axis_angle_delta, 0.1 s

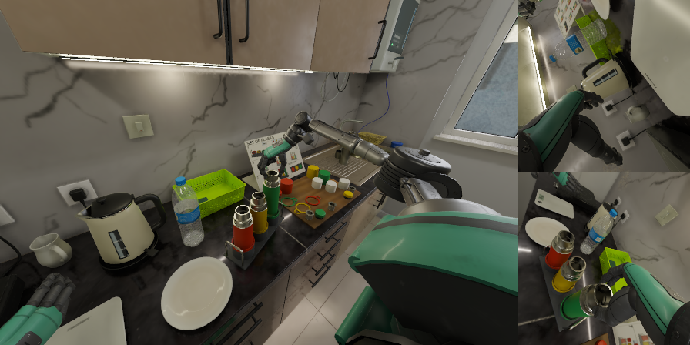R 499 -471 245, 0 -1 -100, 57 82 0, 39, tips 15 20 124, 24 74 125, 6 74 125, -10 43 56, -22 42 51. L 504 194 150, 89 41 -20, -42 91 0, 96, tips 15 12 123, 22 -105 124, 4 -106 125, -13 -107 121, -28 -105 102. Base. Head -39 27. Camera 88 -58 572, 67 -56 -48, -63 -78 2

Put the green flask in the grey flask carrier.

right position: 0.0 0.1 -1.3; rotation: 0.24 -0.97 -0.10 0.1; gripper: 2.4; thumb: 0.1 2.5 -0.7; index: -0.2 -1.5 -0.3; middle: 0.1 -1.1 -0.3; ring: 0.0 0.0 0.0; little: 0.1 -0.1 0.0
left position: -0.1 0.1 0.1; rotation: -0.13 -0.98 0.16 0.1; thumb: 0.0 0.1 0.0; index: 0.0 0.0 0.0; middle: 0.0 0.0 0.0; little: 0.0 0.0 0.0
base: 0.0 0.0 0.0
